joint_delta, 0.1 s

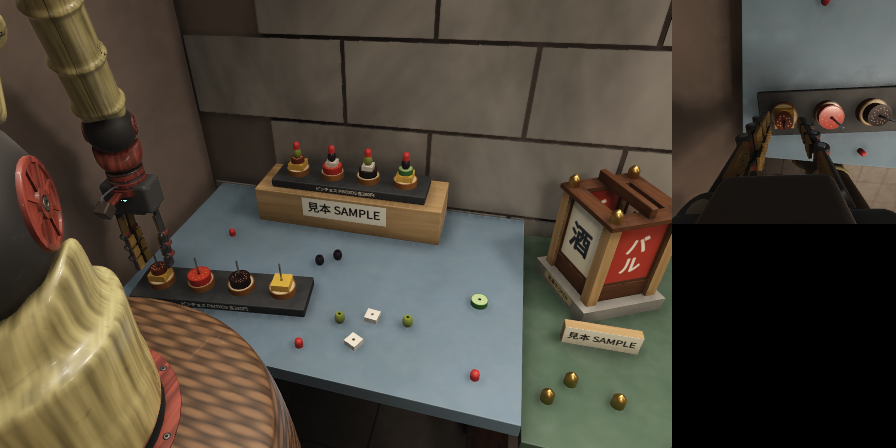R joints -38 39 38 80 0 23 26, 487 358 86, 1 1 -100, 20 -98 0, 44. Torso joints 416. Base. Camera -76 -282 685, 75 32 -58, 36 -93 -5

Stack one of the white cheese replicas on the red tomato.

R511451500536500514494500 B500500500
